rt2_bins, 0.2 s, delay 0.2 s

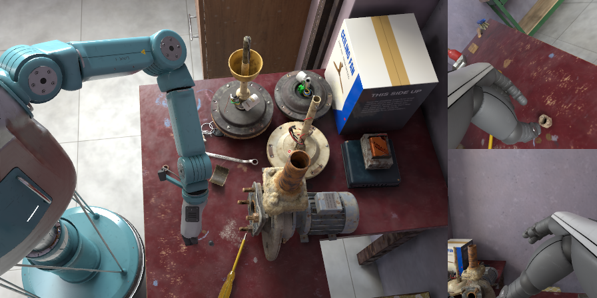R 425 -83 556, -12 79 -60, 81 43 40, 96, tips 15 -12 123, 21 106 124, 4 106 125. L 379 272 66, 0 0 -100, -61 79 0, 20, tips 15 -22 124, 16 -71 125, 6 -43 75. Camera 633 92 1256, -26 32 -91, 78 63 0

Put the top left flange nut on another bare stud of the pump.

0 128 128 128 128 128 128 0 128 128 128 128 128 128 128 128 128 128 127 117 128 128 127 202 128 128 128 128 128 128 128 128 128
